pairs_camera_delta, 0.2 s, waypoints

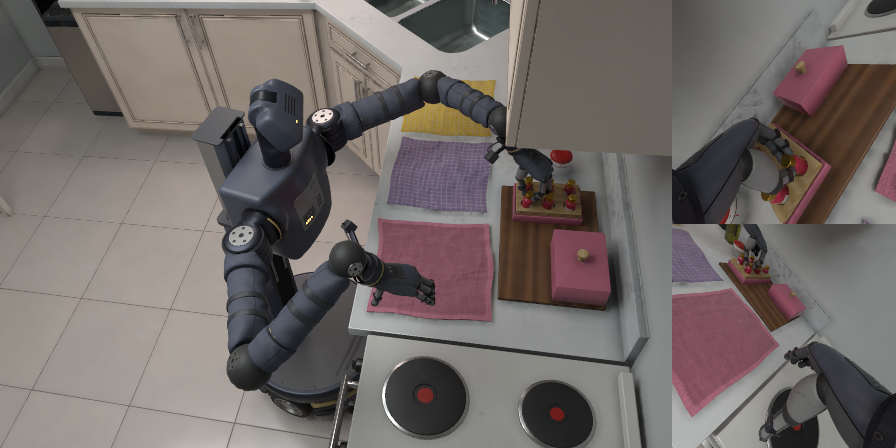R 144 159 1300, 11 63 77, 98 -20 3, 96, tips 15 -12 123, 21 106 124, 4 106 125, -13 107 122, -28 104 102. L 511 -79 1552, 11 63 77, -81 -39 44, 12, tips 15 -32 124, 23 -60 125, 6 -58 125, -10 -43 56, -22 -42 51. Base. Camera 2196, -11 -63 -77

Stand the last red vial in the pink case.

R: position x=+0 y=+0 z=+0 | L: position x=+0 y=+1 z=+1 rotation rx=+0.0 ry=-0.1 rz=+0.1 grip=-12 thumb thumb_x=+0 thumb_y=-14 thumb_z=-5 index index_x=-1 index_y=+8 index_z=-3 middle middle_x=+0 middle_y=+6 middle_z=-3 ring ring_x=+0 ring_y=+0 ring_z=+0 little little_x=+1 little_y=+1 little_z=+0
